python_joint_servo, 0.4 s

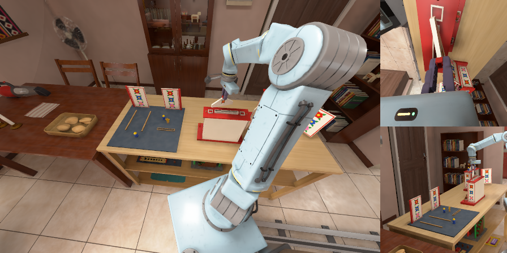R joints 57 18 43 100 -36 80 62, 469 -178 328, -1 0 -100, 100 -9 -1, 11. Torso joints 525. Base. Head -19 49. Camera 14 159 710, 62 -21 -76, -32 -95 0
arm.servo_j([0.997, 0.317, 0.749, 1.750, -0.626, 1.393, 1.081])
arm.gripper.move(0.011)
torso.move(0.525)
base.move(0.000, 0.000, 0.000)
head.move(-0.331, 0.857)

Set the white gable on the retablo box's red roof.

arm.servo_j([1.041, 0.295, 0.716, 1.789, -0.589, 1.353, 1.288])
arm.gripper.move(0.000)
